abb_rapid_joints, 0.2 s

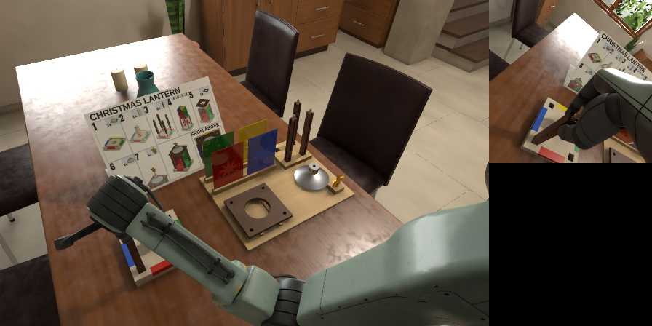R joints -92 21 106 -25 -97 34, 133 581 201, 1 0 -100, 66 75 1, 6, tips 21 39 149, 22 75 150, 8 54 76, -14 52 67. Torso joints 670. Base. Camera -152 191 809, 68 26 -69, 37 -93 1
MoveAbsJ [-91.9,20.7,105.9,-25.2,-97.0,33.5], vmax, fine, tool0;
g_MoveTo 6.2;
Set_thumb [20.6,39.1,148.8];
Set_index [22.0,74.6,150.3];
Set_middle [8.4,54.1,75.9];
Set_ring [-14.2,52.2,67.4];
Set_torso [669.8];
Set_base [0.0,0.0,0.0];

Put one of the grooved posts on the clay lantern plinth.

MoveAbsJ [-91.9,21.9,107.2,-25.3,-99.1,32.4], vmax, fine, tool0;
g_MoveTo 13.9;
Set_thumb [20.1,32.2,148.2];
Set_index [20.5,80.6,149.8];
Set_middle [8.4,53.6,79.4];
Set_ring [-14.2,51.2,70.4];
Set_base [0.2,0.0,0.0];
